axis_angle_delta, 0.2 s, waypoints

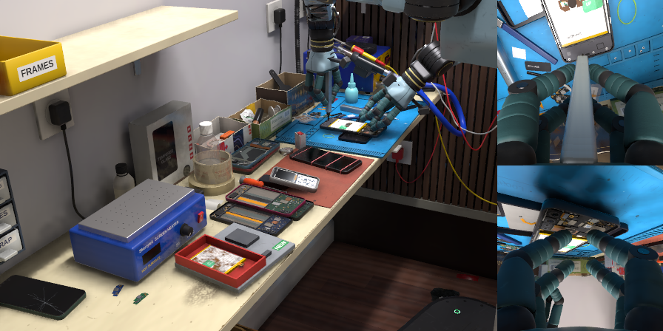R 377 -26 44, 54 47 -70, -66 76 0, 14, tips 19 -16 131, 19 14 131, -19 15 131, -19 -14 131. L 519 -15 77, -1 -2 -100, 7 100 -2, 7, tips 19 13 131, 19 -10 131, -19 -5 130, -19 5 130. Base. Camera -528 1255 645, 66 -62 -42, -70 -71 -5

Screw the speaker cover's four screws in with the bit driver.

right position: 0.1 -0.1 -0.7; rotation: -0.57 0.64 -0.51 0.4; gripper: 1.6; thumb: 0.0 0.0 0.1; index: 0.0 0.2 0.1; middle: 0.0 0.0 0.0; ring: 0.0 0.0 0.0
left position: 0.1 0.0 -0.1; rotation: -0.23 -0.31 -0.92 0.3; gripper: 0.0; thumb: 0.0 -1.7 -0.7; index: -0.1 2.5 -1.4; middle: 0.0 2.0 -1.2; ring: 0.0 -2.1 -1.2
base: 0.0 0.0 0.0
